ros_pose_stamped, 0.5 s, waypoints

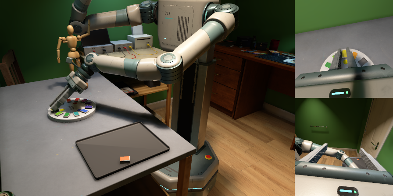R 411 -118 530, 28 93 -22, 95 -31 -10, 128. L 769 -187 44, 71 -26 -66, -34 -94 0, 19. Base. Camera 1177 674 495, -70 -58 -42, -64 77 1
right_pose: {position: {x: 0.4106, y: -0.1176, z: 0.5301}, orientation: {x: -0.649, y: -0.435, z: -0.482, w: 0.398}}
right_gripper: {position: 0.1280}
left_pose: {position: {x: 0.7688, y: -0.1872, z: 0.0438}, orientation: {x: 0.897, y: -0.159, z: 0.407, w: 0.073}}
left_gripper: {position: 0.0188}
base: {forward: 0.0000, left: 0.0000, turn_left: 0.000}

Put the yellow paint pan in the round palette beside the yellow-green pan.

right_pose: {position: {x: 0.4105, y: -0.1175, z: 0.5301}, orientation: {x: -0.649, y: -0.435, z: -0.481, w: 0.397}}
left_pose: {position: {x: 0.7683, y: -0.1869, z: 0.0361}, orientation: {x: 0.897, y: -0.157, z: 0.406, w: 0.072}}
left_gripper: {position: 0.0128}
